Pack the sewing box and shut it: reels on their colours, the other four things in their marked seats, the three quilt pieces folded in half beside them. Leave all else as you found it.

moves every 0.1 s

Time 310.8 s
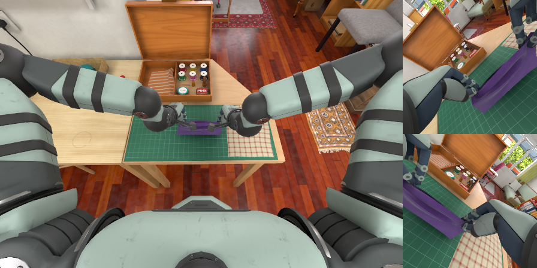C562 R523629333479598506503495600000t512533604i521542606m505546605r491536547e582541303 L487628335516599504497504400000t513463603i520457606m504456603r492464547e423548303 E500562

R500470499 L500470499
R500470500 L500470499
R500470500500500499500 L500470500500500501500e496485491
R500470499 L500470500
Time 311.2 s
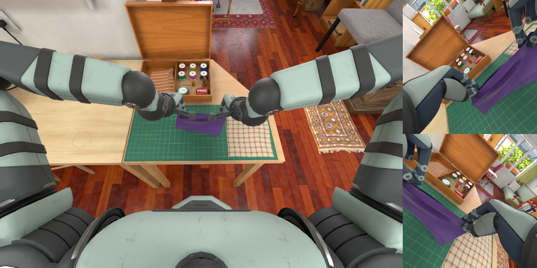C562 R523616333480598506503495600000t512533604i521542606m505546605r491536548e584531297 L487615335516599504497504400000t513463603i520457606m504456603r492464547e422539299 E500562

R500471499 L500471500
R500474500 L500474499
R501478500 L500478499
R500483500e506496493 L500483499
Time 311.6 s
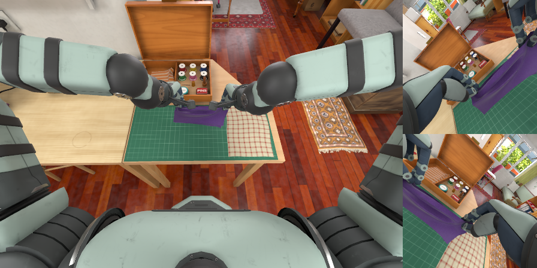C562 R523606334479598506503495600000t512533604i521542606m505546605r491536548e586525291 L487605335515599504497504400000t513463603i520457606m504456603r492464547e421533295 E500562

R500487500 L500488500
R500493499 L500494500
hold
hold
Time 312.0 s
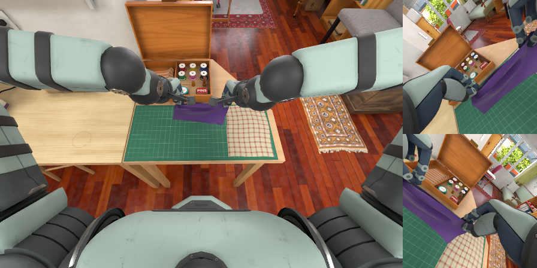C562 R523603334480598505503495600000t512533604i521542606m505546605r491536548e587524290 L487602335516599504497504400000t513463603i520457606m504456603r492464547e421531293 E500562

hold
hold
hold
hold
